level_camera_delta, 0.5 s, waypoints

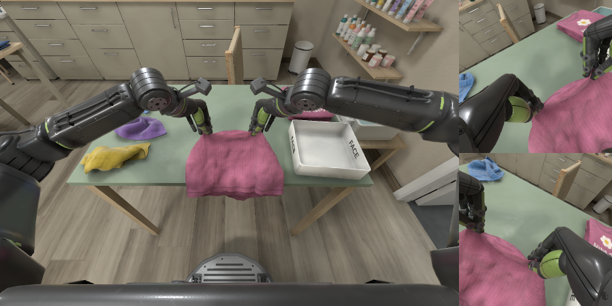R 74 387 392, -31 94 -12, -12 9 99, 0, tips 13 38 125, 21 50 125, 3 50 126, -13 47 121, -28 49 110. L -67 387 390, 31 94 -13, -15 -9 -99, 0, tips 12 -47 123, 21 -47 125, 1 -52 128, -12 -47 122, -28 -49 110. Base. Head 0 52. Camera 520, 0 79 61, 100 0 0

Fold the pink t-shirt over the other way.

R500522520500500500500t503519493i499489495m501495497r500501500l500500500 L499521520500500500501t507472485i497517491m505514493r500499500l500500500 B500500500
